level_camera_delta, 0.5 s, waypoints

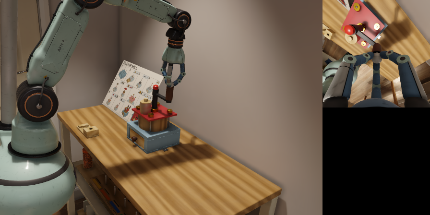R 54 327 1135, -6 99 8, 71 10 -70, 17, tips 0 -15 146, 15 9 146, -15 9 146. Base. Camera 641, 2 36 93, 100 -5 0

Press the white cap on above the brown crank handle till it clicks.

R499511500500500500484t500522487i472486481m529483478 B500500500
